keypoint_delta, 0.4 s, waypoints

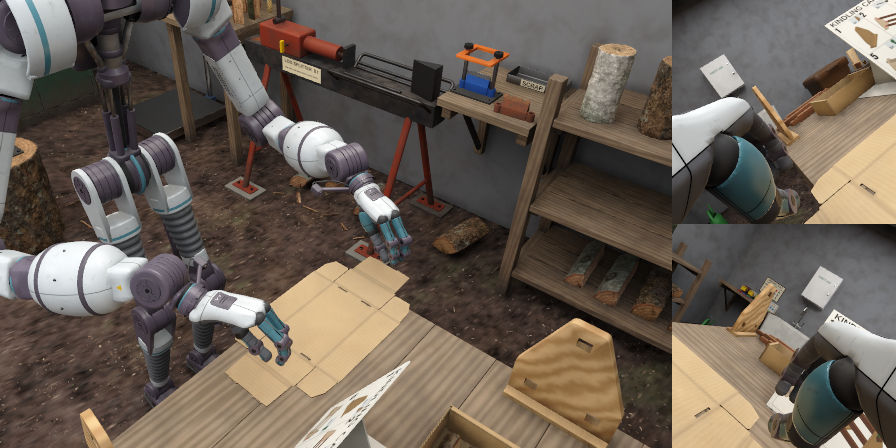R -108 879 722, 49 85 -19, 79 -52 -31, 24, tips 22 36 153, 30 81 154, 6 81 154. L 137 879 1007, 29 86 -43, -47 52 71, 24, tips 21 -37 153, 30 -81 154, 6 -80 155. Base. Camera 1772, 1 62 79, 100 -1 0

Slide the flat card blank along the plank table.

R546549454504498500492506504t500507498i500495499m500496499 L550549459502499499498505505t500498500i500502499m500502500 B500500500
